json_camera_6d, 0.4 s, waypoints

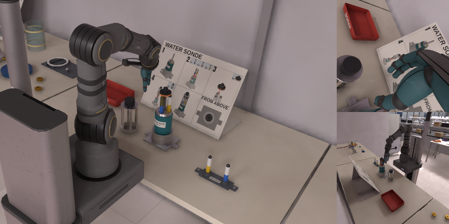R -83 -99 1404, -7 87 49, 5 -49 87, 44, tips 13 11 104, 20 68 105, 6 67 105. Base. Camera 889, 7 -85 -53
{"arm": {"position": [-0.083, -0.099, 1.404], "rotation": [-0.996, -0.087, 0.013, 0.054, -0.488, 0.871], "gripper": 0.044, "thumb": [0.013, 0.011, 0.104], "index": [0.020, 0.068, 0.105], "middle": [0.006, 0.067, 0.105]}, "base": [0.000, 0.000, 0.000]}

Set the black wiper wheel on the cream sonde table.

{"arm": {"position": [-0.011, -0.106, 1.357], "rotation": [-0.937, -0.234, 0.258, 0.342, -0.474, 0.811], "gripper": 0.044, "thumb": [0.013, 0.011, 0.104], "index": [0.020, 0.067, 0.105], "middle": [0.005, 0.068, 0.105]}, "base": [0.000, 0.000, 0.000]}
